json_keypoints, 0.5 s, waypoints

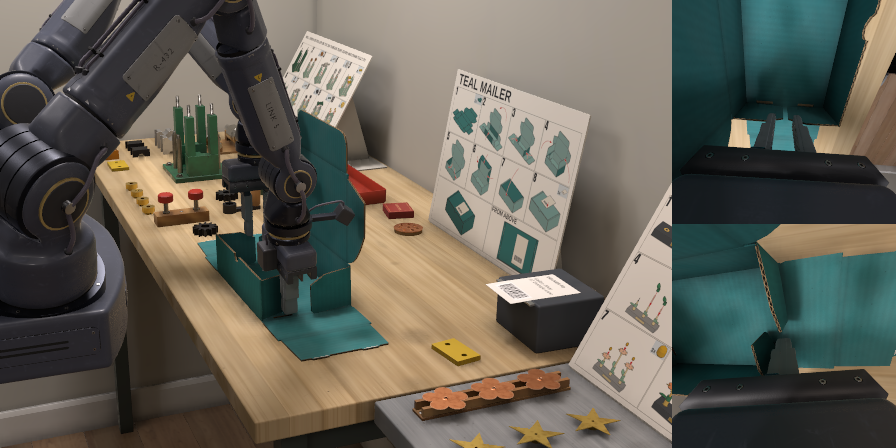R 424 -47 23, 5 17 -98, 6 -98 -16, 0. L 441 184 71, 0 0 -100, -100 -5 0, 24. Base. Camera 5 -1394 640, 33 89 -33, 94 -34 0
{"right": {"points": [417.5, -66.4, 141.1, 423.2, -36.7, 24.6, 424.4, -56.4, 21.3]}, "left": {"points": [440.9, 183.9, 191.4, 419.2, 182.9, 71.4, 463.2, 185.2, 71.5]}, "base": [0.0, 0.0, 0.000]}

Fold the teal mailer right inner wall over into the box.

{"right": {"points": [446.1, -176.4, 152.7, 451.0, -161.5, 33.3, 452.2, -181.5, 32.6]}, "left": {"points": [440.2, 184.9, 180.2, 415.8, 183.5, 60.2, 463.9, 186.1, 60.1]}}
